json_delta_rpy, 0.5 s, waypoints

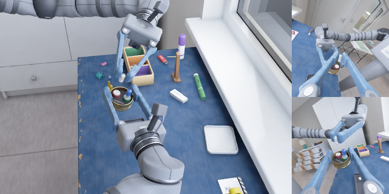R 533 11 181, -20 98 6, 96 21 -19, 55. L 545 14 240, -43 -86 -25, -86 31 40, 9. Camera 488 -600 713, 13 73 -67, 98 -17 0

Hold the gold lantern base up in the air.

{"right": {"position": {"x": -22.0, "y": -67.2, "z": -100.0}, "rotation": {"roll": -15.3, "pitch": -9.9, "yaw": -0.6}, "grip": 0.36}, "left": {"position": {"x": 5.9, "y": -1.0, "z": -16.0}, "rotation": {"roll": -7.2, "pitch": -6.4, "yaw": -0.8}, "grip": 0.00}}
